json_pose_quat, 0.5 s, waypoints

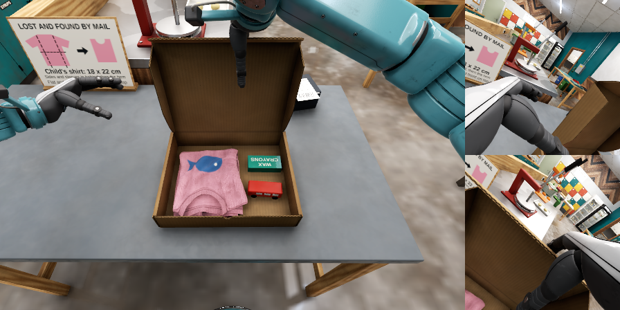R 590 -17 300, 9 0 -100, 100 1 9, 96, tips 15 -12 123, 21 106 124, 4 106 125. L 573 281 221, 11 -96 -26, -99 -12 0, 96, tips 15 12 123, 21 -106 124, 4 -106 125. Base. Head 0 52. Camera 143 0 558, 62 0 -79, 0 -100 0
{"right": {"position": [0.590, -0.017, 0.300], "rotation": [0.034, 0.702, 0.710, 0.033], "gripper": 0.096, "thumb": [0.015, -0.012, 0.123], "index": [0.021, 0.106, 0.124], "middle": [0.004, 0.106, 0.125]}, "left": {"position": [0.573, 0.281, 0.221], "rotation": [0.405, 0.594, -0.527, 0.453], "gripper": 0.096, "thumb": [0.015, 0.012, 0.123], "index": [0.021, -0.106, 0.124], "middle": [0.004, -0.106, 0.125]}, "base": [0.000, 0.000, 0.000], "head": [0.001, 0.908]}

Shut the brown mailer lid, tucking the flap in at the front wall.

{"right": {"position": [0.579, -0.018, 0.295], "rotation": [0.029, 0.703, 0.710, 0.027], "middle": [0.004, 0.107, 0.125]}, "left": {"thumb": [0.015, 0.011, 0.124], "index": [0.021, -0.107, 0.124]}}
